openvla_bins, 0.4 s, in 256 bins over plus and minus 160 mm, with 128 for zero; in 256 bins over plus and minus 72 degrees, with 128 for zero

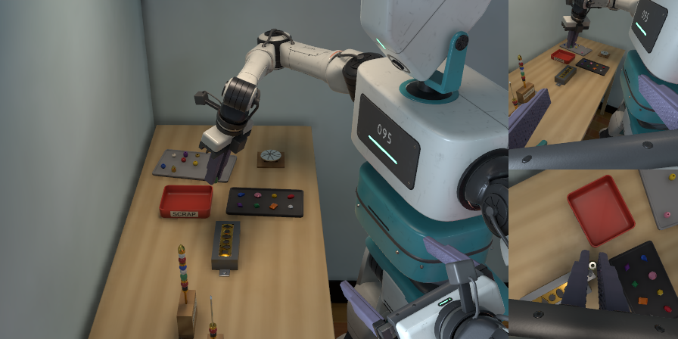R -98 16 1450, -26 67 69, 61 -45 66, 13. L 196 142 868, -26 -24 94, 89 -44 14, 128. Base. Camera 1780, -1 -83 -55

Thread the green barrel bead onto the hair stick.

136 146 77 128 104 112 18 128 128 128 128 128 128 255 128 128 128
